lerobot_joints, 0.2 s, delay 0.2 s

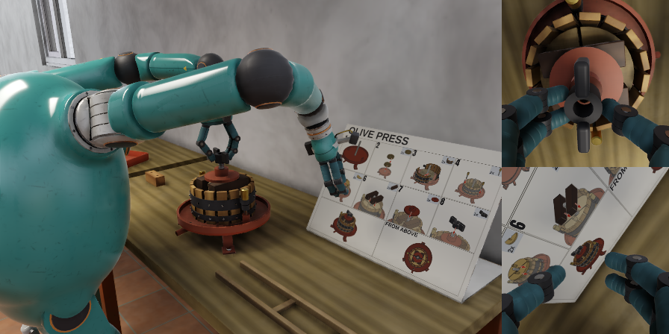R joints 84 103 -85 109 -101 61 12, 460 -504 974, 35 -20 -91, -89 -37 -26, 37, tips 0 -28 145, 12 26 147, -12 27 147. L joints 114 8 -74 74 -81 89 -117, 370 -185 1023, 3 -3 -100, -89 45 -4, 27, tips 0 22 145, 12 -23 147, -12 -20 146. Torso joints 477. Base. Camera -457 -961 1338, 74 60 -30, 62 -78 -3
{"right_j1.pos": 83.7, "right_j2.pos": 102.8, "right_j3.pos": -84.6, "right_j4.pos": 109.2, "right_j5.pos": -100.6, "right_j6.pos": 60.6, "right_j7.pos": 12.1, "right_grip.pos": 29, "right_thumb_x.pos": 0.0, "right_thumb_y.pos": -27.7, "right_thumb_z.pos": 145.5, "right_index_x.pos": 11.5, "right_index_y.pos": 26.2, "right_index_z.pos": 146.5, "right_middle_x.pos": -11.5, "right_middle_y.pos": 26.7, "right_middle_z.pos": 147.0, "left_j1.pos": 113.7, "left_j2.pos": 7.9, "left_j3.pos": -73.6, "left_j4.pos": 73.7, "left_j5.pos": -81.2, "left_j6.pos": 88.5, "left_j7.pos": -117.2, "left_grip.pos": 21, "left_thumb_x.pos": 0.0, "left_thumb_y.pos": 22.3, "left_thumb_z.pos": 144.7, "left_index_x.pos": 11.5, "left_index_y.pos": -23.4, "left_index_z.pos": 146.6, "left_middle_x.pos": -11.5, "left_middle_y.pos": -20.3, "left_middle_z.pos": 145.8, "t1.pos": 476.9, "forward.pos": 0.0, "left.pos": 0.0, "turn_left.pos": 0.0}

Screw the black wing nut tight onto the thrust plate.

{"right_j1.pos": 83.6, "right_j2.pos": 102.8, "right_j3.pos": -84.6, "right_j4.pos": 109.2, "right_j5.pos": -100.6, "right_j6.pos": 60.6, "right_j7.pos": 12.1, "right_grip.pos": 29, "right_thumb_x.pos": 0.0, "right_thumb_y.pos": -27.1, "right_thumb_z.pos": 145.6, "right_index_x.pos": 11.5, "right_index_y.pos": 25.4, "right_index_z.pos": 146.6, "right_middle_x.pos": -11.5, "right_middle_y.pos": 26.7, "right_middle_z.pos": 147.0, "left_j1.pos": 113.6, "left_j2.pos": 8.6, "left_j3.pos": -73.3, "left_j4.pos": 67.8, "left_j5.pos": -79.7, "left_j6.pos": 91.2, "left_j7.pos": -123.6, "left_grip.pos": 50, "left_thumb_x.pos": 0.0, "left_thumb_y.pos": 43.5, "left_thumb_z.pos": 145.7, "left_index_x.pos": 11.5, "left_index_y.pos": -44.0, "left_index_z.pos": 146.6, "left_middle_x.pos": -11.5, "left_middle_y.pos": -42.9, "left_middle_z.pos": 146.7, "t1.pos": 477.1, "forward.pos": 0.0, "left.pos": 0.0, "turn_left.pos": 0.0}
